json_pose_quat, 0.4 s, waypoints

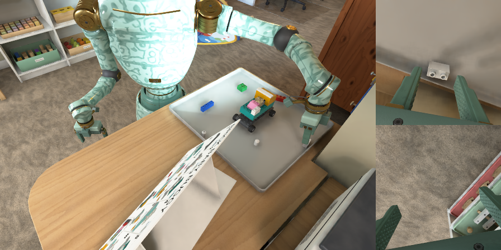R 372 -294 559, 0 0 -100, 0 100 0, 110. L 543 593 827, 13 16 -98, -79 61 0, 46. Base. Camera 1057 169 1440, -67 0 -74, -2 100 1
{"right": {"position": [0.372, -0.294, 0.559], "rotation": [0.000, 0.000, -1.000, 0.000], "gripper": 0.110}, "left": {"position": [0.543, 0.593, 0.827], "rotation": [0.094, -0.438, 0.893, 0.045], "gripper": 0.046}, "base": [0.000, 0.000, 0.000]}

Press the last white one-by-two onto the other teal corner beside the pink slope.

{"left": {"position": [0.542, 0.593, 0.825], "rotation": [0.096, -0.434, 0.895, 0.047]}}
